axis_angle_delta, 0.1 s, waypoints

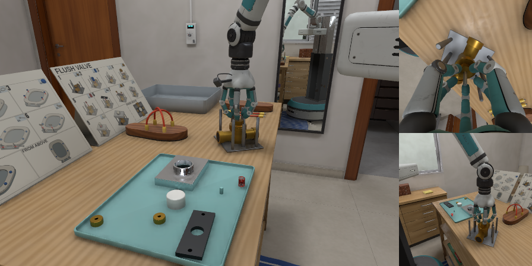R 612 -50 109, 0 0 -100, 62 -79 0, 36, tips 0 -26 147, 25 -8 147, 15 21 147, -15 21 147, -24 -8 147. Base. Camera -31 593 372, 75 -56 -35, -60 -80 -1

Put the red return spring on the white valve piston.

position: -2.0 1.8 3.5; rotation: 0.23 0.97 -0.03 0.1; gripper: 3.9; thumb: 0.0 -0.2 0.0; index: 0.1 0.0 0.0; middle: 0.1 0.2 0.0; ring: 0.0 0.0 0.0; little: -0.2 -0.1 0.0
base: 0.0 0.0 0.0
